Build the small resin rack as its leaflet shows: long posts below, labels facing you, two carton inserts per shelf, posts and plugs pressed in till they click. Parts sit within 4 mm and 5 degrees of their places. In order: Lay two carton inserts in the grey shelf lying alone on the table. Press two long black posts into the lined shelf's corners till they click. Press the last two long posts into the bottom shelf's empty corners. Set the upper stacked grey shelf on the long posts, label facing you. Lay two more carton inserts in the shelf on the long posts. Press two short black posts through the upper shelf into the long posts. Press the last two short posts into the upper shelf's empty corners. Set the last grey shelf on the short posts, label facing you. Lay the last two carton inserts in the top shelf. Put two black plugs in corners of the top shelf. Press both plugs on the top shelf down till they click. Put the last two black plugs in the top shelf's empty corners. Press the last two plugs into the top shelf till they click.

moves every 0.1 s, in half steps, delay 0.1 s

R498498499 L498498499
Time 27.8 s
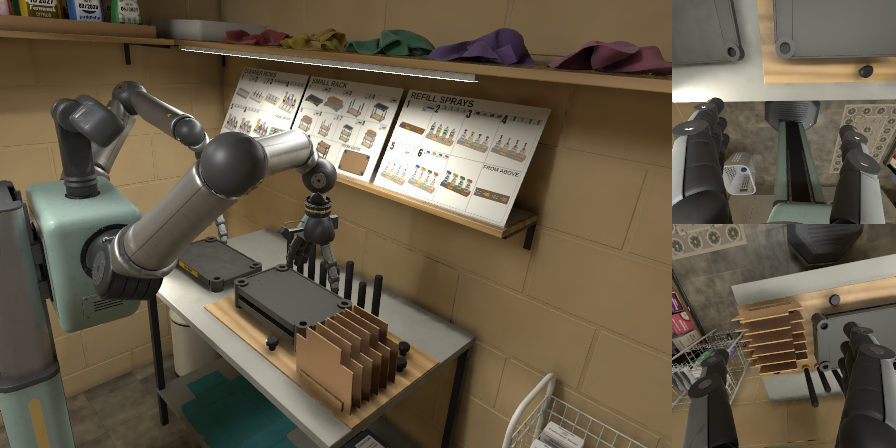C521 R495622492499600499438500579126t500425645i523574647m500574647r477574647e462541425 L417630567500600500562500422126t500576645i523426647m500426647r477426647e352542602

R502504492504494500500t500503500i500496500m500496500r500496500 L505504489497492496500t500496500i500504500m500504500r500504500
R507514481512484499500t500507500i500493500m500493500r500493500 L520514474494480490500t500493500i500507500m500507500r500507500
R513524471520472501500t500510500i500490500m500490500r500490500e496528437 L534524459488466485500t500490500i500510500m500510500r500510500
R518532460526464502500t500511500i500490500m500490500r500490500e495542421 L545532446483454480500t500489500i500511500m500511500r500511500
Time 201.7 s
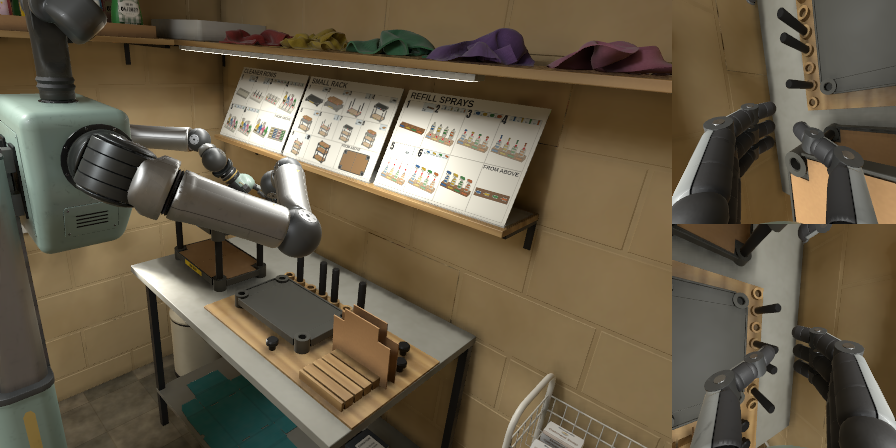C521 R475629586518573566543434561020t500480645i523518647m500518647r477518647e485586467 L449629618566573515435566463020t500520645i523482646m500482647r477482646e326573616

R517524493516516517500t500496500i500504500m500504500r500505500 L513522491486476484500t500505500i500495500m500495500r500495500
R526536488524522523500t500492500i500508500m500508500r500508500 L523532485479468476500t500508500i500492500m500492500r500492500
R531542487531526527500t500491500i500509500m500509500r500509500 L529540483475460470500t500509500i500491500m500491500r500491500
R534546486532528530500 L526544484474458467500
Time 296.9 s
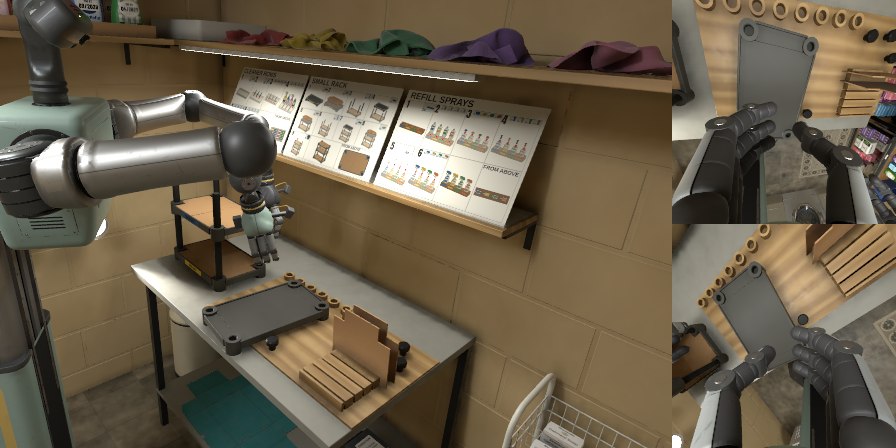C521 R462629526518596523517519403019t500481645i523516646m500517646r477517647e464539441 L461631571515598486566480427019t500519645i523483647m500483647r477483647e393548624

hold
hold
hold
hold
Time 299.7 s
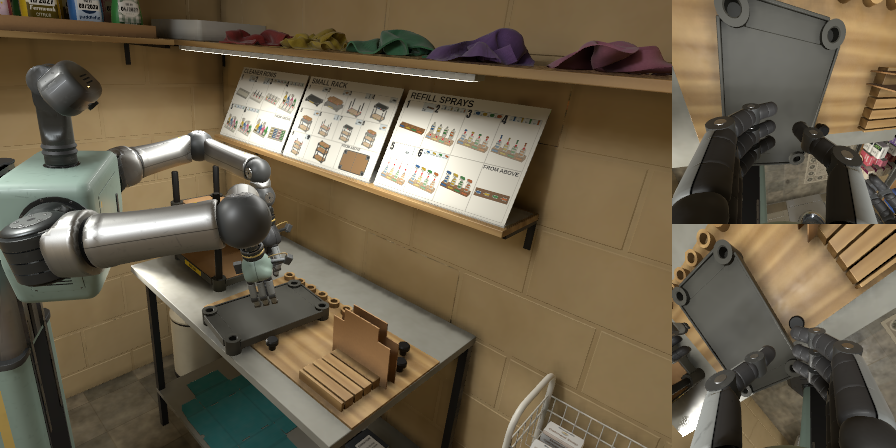C521 R462660525518596522516520403019t500481645i523516646m500517646r477517647e462570440 L462662570515598486565480426019t500519645i523483647m500483647r477483647e394579623

hold
R484512496500506500500 L507510521500508500500
R468526493500514500500 L517522547499518497500
R455538491501520498500 L524530568499526497500
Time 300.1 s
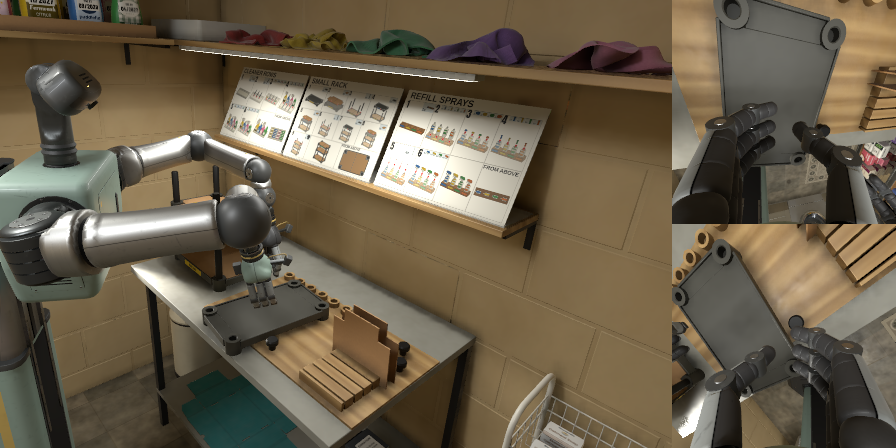C521 R461661524519596522514519403019t500481645i523516646m500517646r477517647e462570440 L463663572515598486563480425019t500519645i523483647m500483647r477483647e394580624

R445548490503524499500 L529536580499532497500
R443552489503526499500e498526539 L531540585500534496500
R442552486503528499500e494508548 L532540588500536496500
R445550485503528499500e492512552 L529540584500536496500
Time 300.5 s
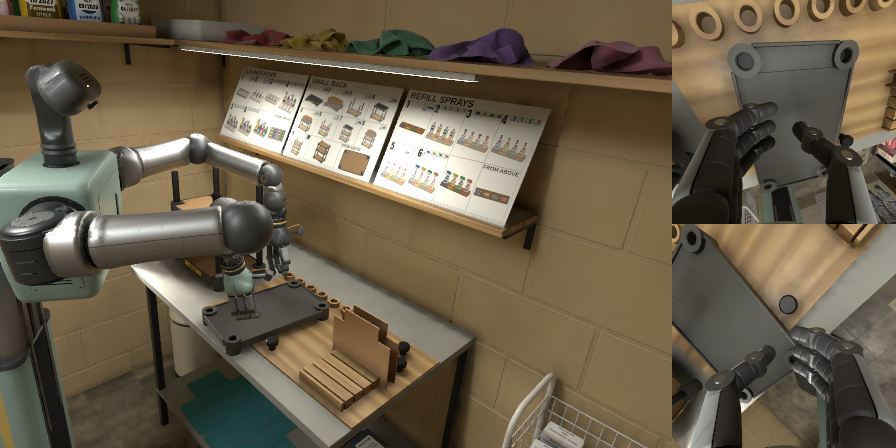C521 R450671523523595519497521402019t500481645i523516646m500517646r477517647e462576447 L469671589513597482544478413019t500519645i523483647m500483647r477483647e392583625

R446550486503526499500e491528554 L527540583498534495500
R454542488503522499500e490518546 L523532570501528494500
R466530492503516499500e487500543 L516522548501520494500
R481514493500508500500e492494525 L508508524501512498500
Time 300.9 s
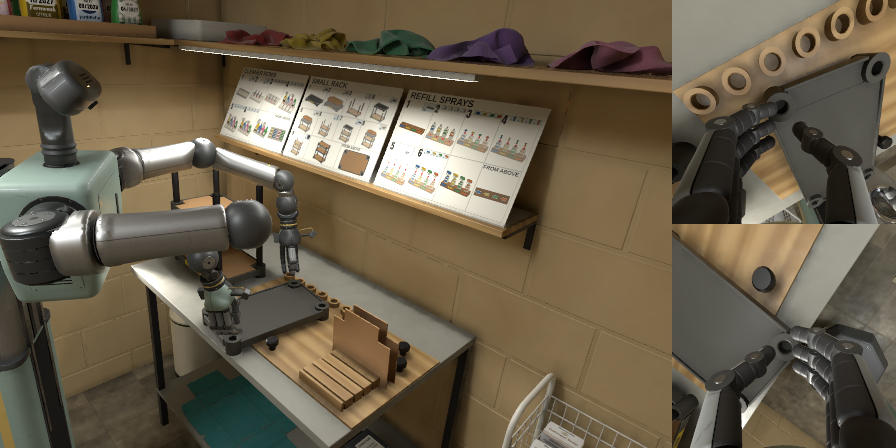C521 R439682520527595516478522405019t500481645i523516646m500517646r477517647e460579459 L476680607511597477520475405019t500519645i523483647m500483647r477483647e397585622

hold
L500496496501500498500
R499500497
L496498498
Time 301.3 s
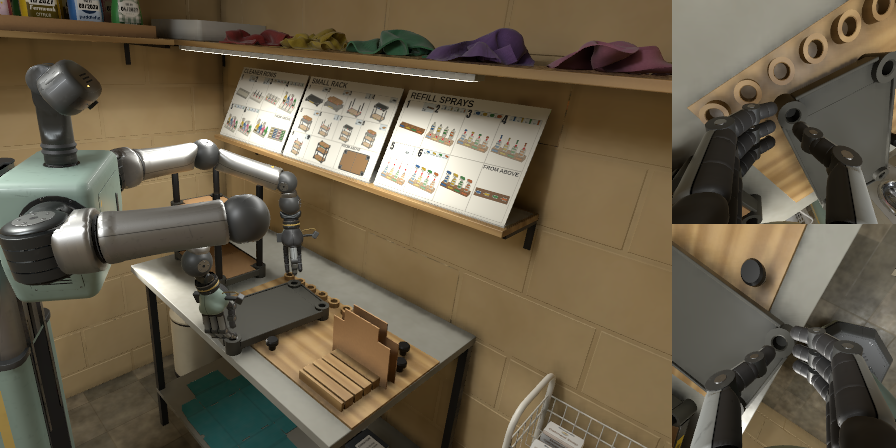C521 R437684520528595515475522406019t500481645i523516646m500517646r477517647e459578462 L477681610511597477515475404019t500519645i523483647m500483647r477483647e398586621

hold
hold
L497498496
hold
hold
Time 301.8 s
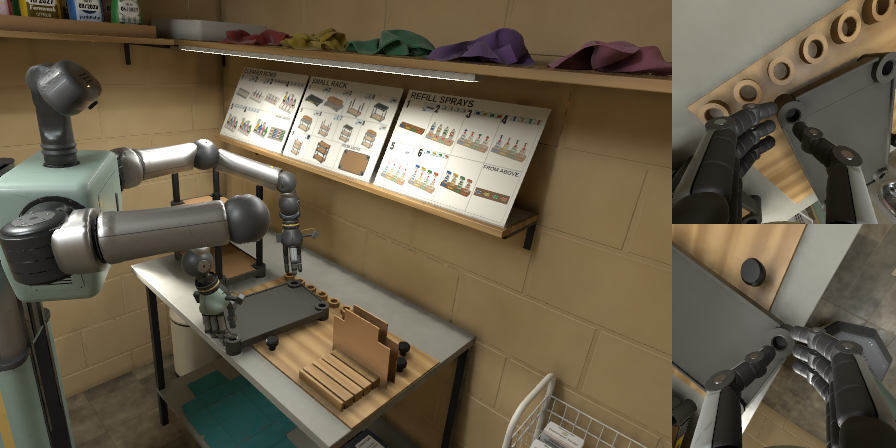C521 R437684520528595515475522406019t500481645i523516646m500517646r477517647e459578462 L477681610511597477515475404019t500519645i523483647m500483647r477483647e398586621

hold
R499520497 L498520495
R497542496501502498500 L500540491
R499540497 L501540494
R499528497 L500528496502500501500
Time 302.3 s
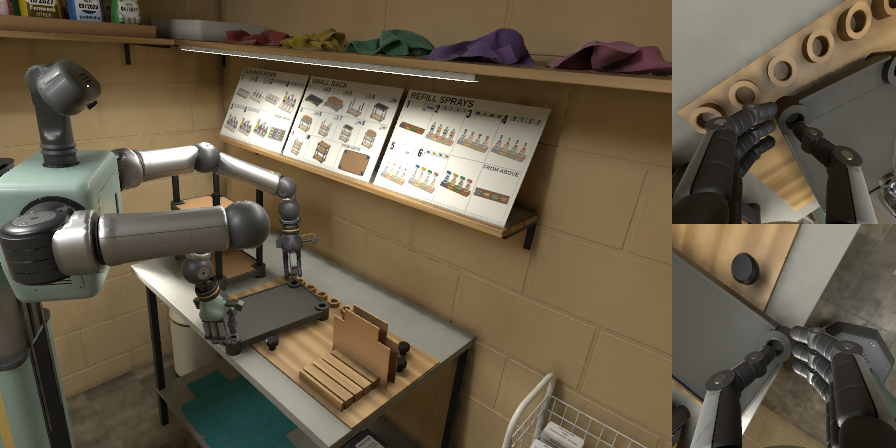C521 R437690519528595515474523406019t500481645i523516646m500517646r477517647e459582463 L477687609511597477515475404019t500519645i523483647m500483647r477483647e399588620

R497522496 L497522496
R497520496 L496518498
R499512497 L496510498
hold
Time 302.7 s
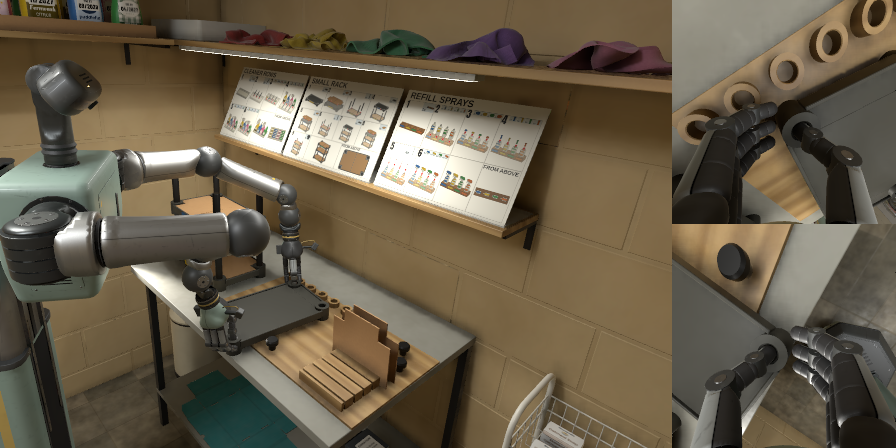C521 R437695519528595515474523406019t500481645i523516646m500517646r477517647e459586463 L477692609511597477515476404019t500519645i523483647m500483647r477483647e400591619

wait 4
L499496497
hold
hold
hold
Rt500503500i500497500m500497500r500496500 Lt500496500i500503500m500504500r500504500
Rt500505500i500496500m500496500r500495500 Lt500494500i500505500m500506500r500506500
Ri500495500m500496500r500495500
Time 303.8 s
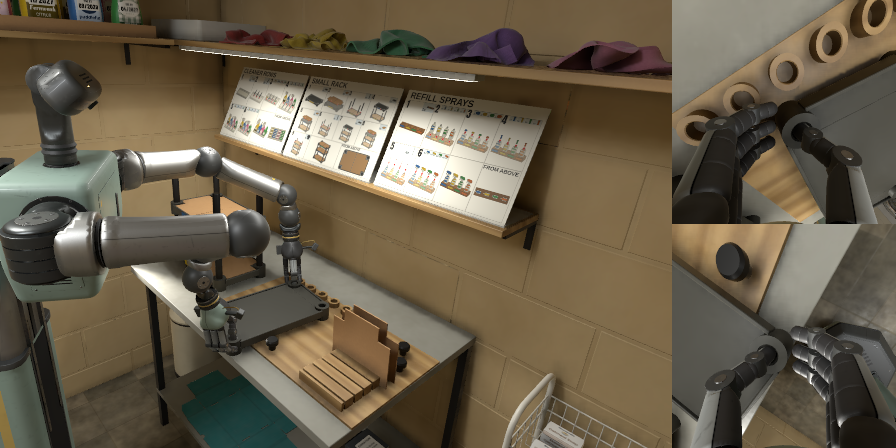C521 R437695519528595515474523406018t500481645i523516646m500517646r477516647e459586463 L477692609511597477515476404018t500519645i523484647m500483647r477484647e401591619

Rt500505500i500495500m500496500r500495500 Lt500499500i500505500m500506500r500506500
Rt500499500i500495500m500496500r500495500 L498498499i500505500m500501500r500506500
Rt500499500i500495500m500496500r500495500 Li500505500m500501499r500506499
Ri500495500m500501500r500495500 Li500505500r500505499
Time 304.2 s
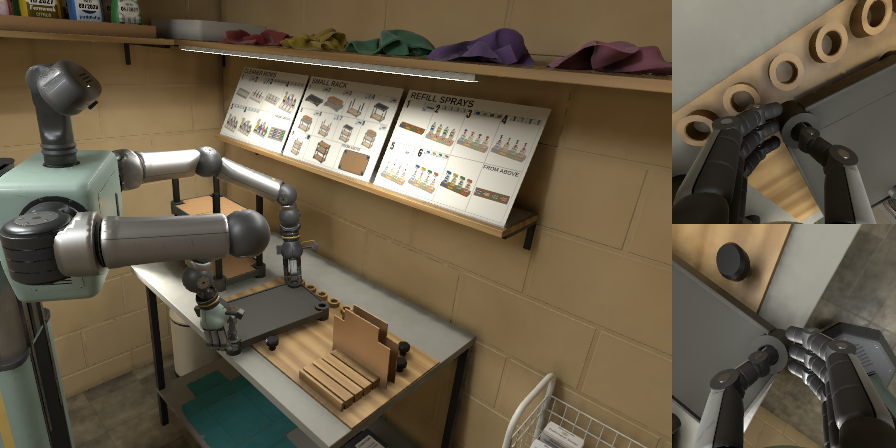C521 R437695519528595515474523406010t500485645i523511647m500513647r477510647e459586463 L477692609511597477515476404011t500516646i523489647m500488648r477491647e401591619

Ri500495500m500501500r500495500 Lt500498499i500503500m500502499r500501500
Rt500507498i500498499m500497499r500498499 Lt500488495i500504498m500507498r500505498
Rt500518492i500494496m500490496r500493496 Lt500481491i500507496m500511496r500508496
Rt500519491i500494496m500489496r500493496 Lt500485494i500505497m500509497r500506497
